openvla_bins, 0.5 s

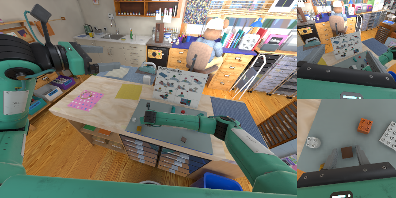R -14 164 771, -12 28 95, 97 -18 17, 47. L -145 -147 355, 69 -30 66, 66 63 -40, 110. Base. Camera 696, 0 -71 -70

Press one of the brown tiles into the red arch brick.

128 134 134 128 128 128 110 128 128 128 128 128 128 255 128 128 128
